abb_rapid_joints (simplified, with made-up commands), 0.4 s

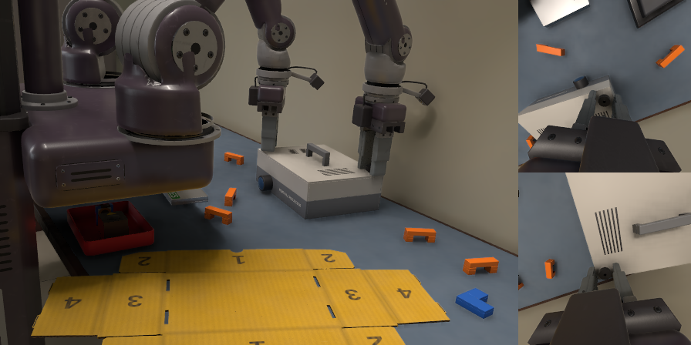R joints -10 31 27 83 0 39 -163, 486 -113 87, 0 0 -100, 13 99 0, 31. L joints -18 13 37 102 0 27 162, 380 84 89, 0 0 -100, 59 81 0, 31. Torso joints 578. Base. Camera -164 -791 360, 49 82 -31, 87 -50 6
T_ROB_R: MoveAbsJ [-10.1,31.1,27.2,82.8,0.2,39.0,-162.6], v10, fine, tool0;
T_ROB_R: g_MoveTo 30.9;
T_ROB_L: MoveAbsJ [-18.2,13.3,37.4,102.3,0.3,27.0,161.6], v10, fine, tool0;
T_ROB_L: g_MoveTo 31.4;
Set_torso [578.3];
Set_base [0.0,0.0,0.0];

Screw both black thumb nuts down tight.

T_ROB_R: MoveAbsJ [-10.2,31.0,27.2,82.8,0.2,39.1,-162.0], v10, fine, tool0;
T_ROB_R: g_MoveTo 2.8;
T_ROB_L: MoveAbsJ [-18.4,13.1,37.5,102.5,-0.2,26.5,162.2], v10, fine, tool0;
T_ROB_L: g_MoveTo 4.8;
Set_base [-0.1,0.1,0.0];
